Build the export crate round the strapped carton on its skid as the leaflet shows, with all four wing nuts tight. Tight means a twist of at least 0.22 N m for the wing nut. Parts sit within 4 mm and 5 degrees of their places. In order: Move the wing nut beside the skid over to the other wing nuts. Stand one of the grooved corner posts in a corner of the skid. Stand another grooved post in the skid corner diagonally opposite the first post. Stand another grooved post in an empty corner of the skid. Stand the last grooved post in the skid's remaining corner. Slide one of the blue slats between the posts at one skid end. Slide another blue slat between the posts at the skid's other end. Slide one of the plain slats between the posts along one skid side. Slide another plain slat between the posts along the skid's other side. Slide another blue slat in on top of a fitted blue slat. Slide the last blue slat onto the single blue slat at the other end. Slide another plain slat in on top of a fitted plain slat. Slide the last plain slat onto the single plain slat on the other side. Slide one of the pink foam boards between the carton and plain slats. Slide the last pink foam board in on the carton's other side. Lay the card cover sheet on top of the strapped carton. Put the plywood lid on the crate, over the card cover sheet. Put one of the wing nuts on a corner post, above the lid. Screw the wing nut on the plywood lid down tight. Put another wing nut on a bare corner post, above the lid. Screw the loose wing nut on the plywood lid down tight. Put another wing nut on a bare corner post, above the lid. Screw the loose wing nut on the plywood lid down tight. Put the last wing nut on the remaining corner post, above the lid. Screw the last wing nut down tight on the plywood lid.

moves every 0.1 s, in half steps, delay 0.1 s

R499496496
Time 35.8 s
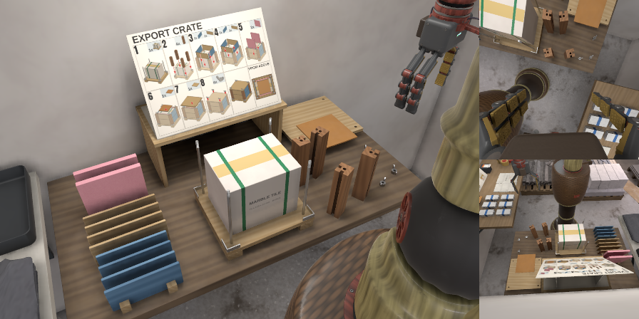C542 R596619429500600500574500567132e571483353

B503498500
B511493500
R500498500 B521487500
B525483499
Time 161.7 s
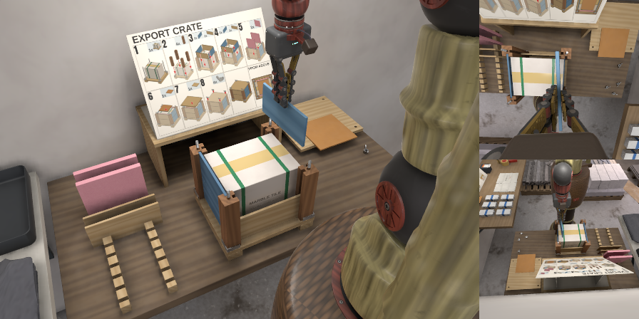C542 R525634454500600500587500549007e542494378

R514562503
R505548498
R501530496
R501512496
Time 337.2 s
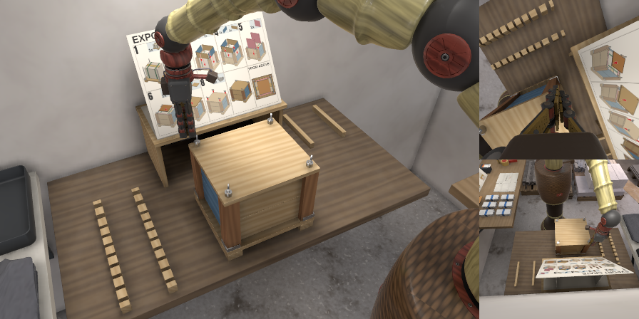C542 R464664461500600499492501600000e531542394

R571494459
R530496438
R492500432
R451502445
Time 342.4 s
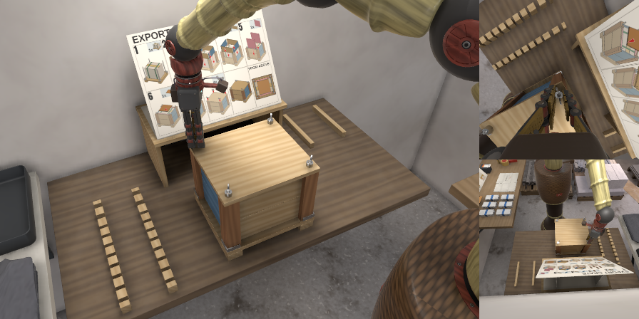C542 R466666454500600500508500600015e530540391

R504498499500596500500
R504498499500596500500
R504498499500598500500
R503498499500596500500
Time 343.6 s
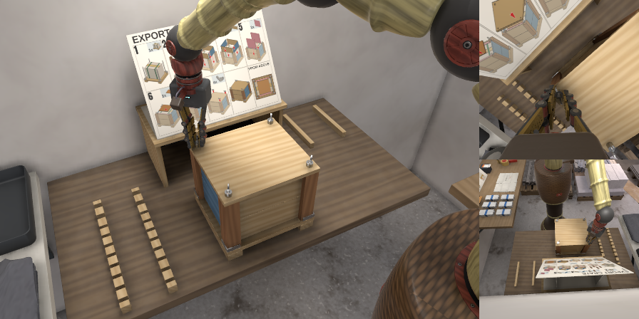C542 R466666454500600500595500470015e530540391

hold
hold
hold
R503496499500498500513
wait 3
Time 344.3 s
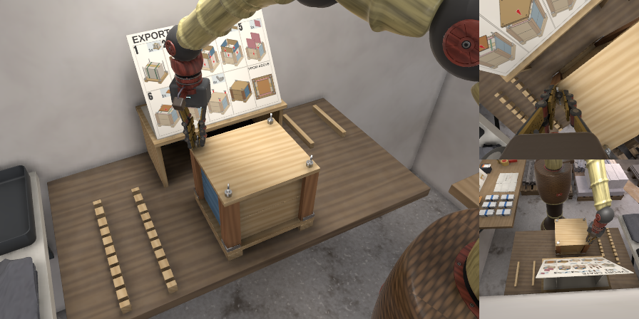C542 R466666454500600500598500482015e530540391

hold
hold
hold
hold
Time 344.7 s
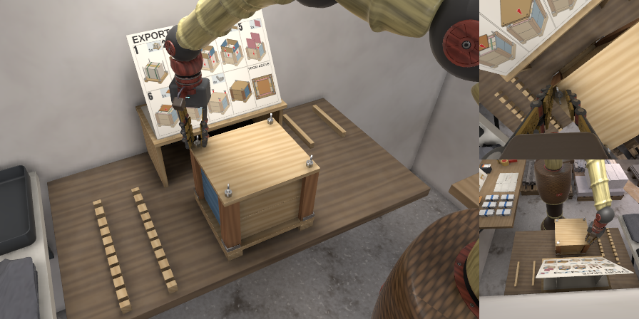C542 R466666454500600500598500482028e530540391

R504488499
R505476498
R508462490
R514452479500500500505
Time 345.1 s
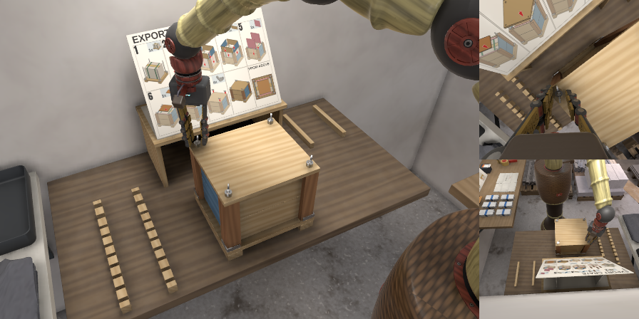C542 R467663453500600500598500482028e531537390

R523442459
R530436443500500500512
R540436421
R549442403500500500519
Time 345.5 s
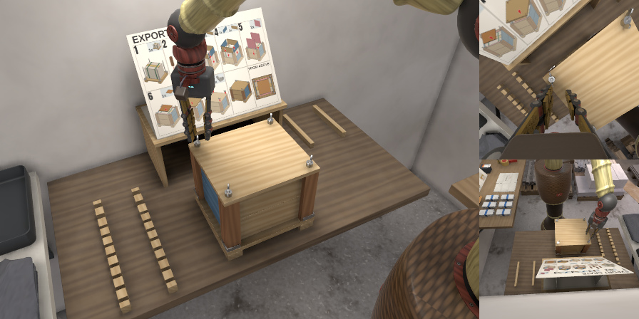C542 R472652443500600500598500483033e536522382

R555448390
R559454385498500499514
R562458382
R560460381496498499510
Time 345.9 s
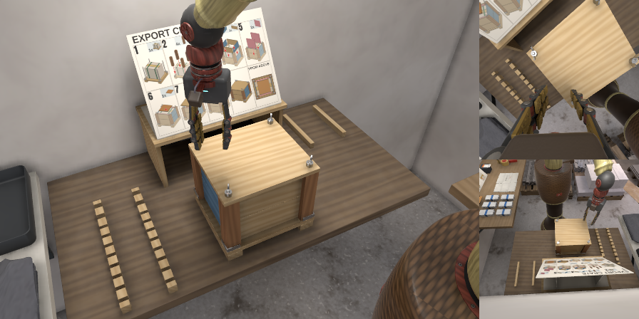C542 R483643420499600501598501483055e545505367

R558462387
R552464398498500499507
R544470416
R534474433
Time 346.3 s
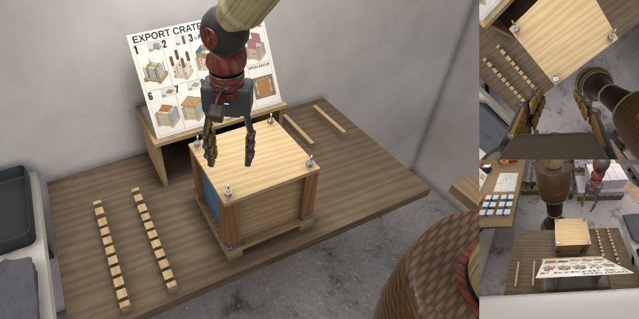C542 R494636400499600501599501483065e555493354

R524484455
R516490474
R508494488
hold
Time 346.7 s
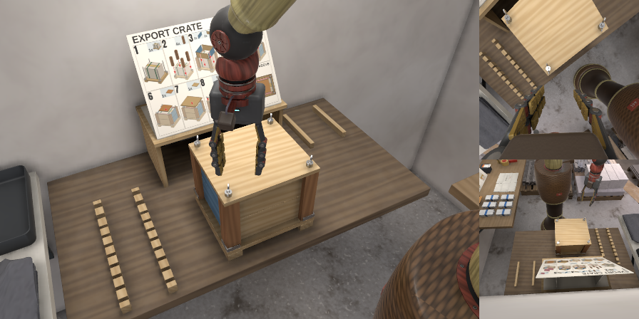C542 R497634393499600500599501483065e558490349

hold
hold
hold
hold
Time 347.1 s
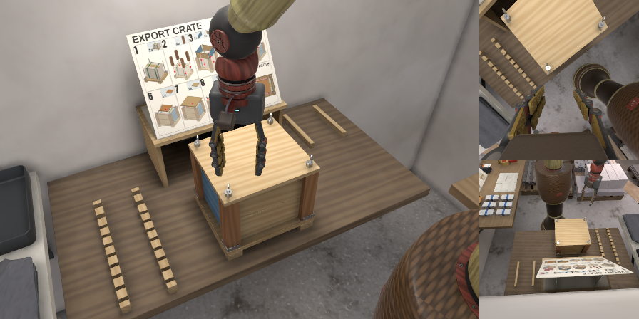C542 R497634393500600500599500483065e558490349

hold
hold
hold
hold
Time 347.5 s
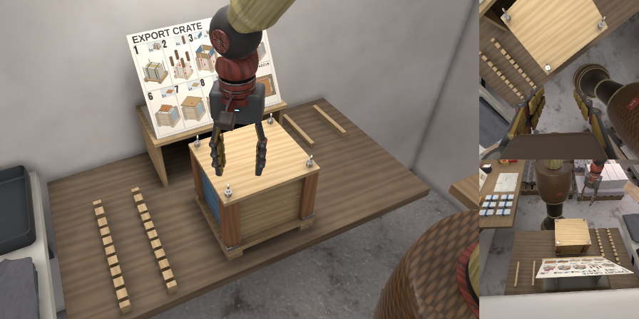C542 R497634393500600500599500483065e558490349

done
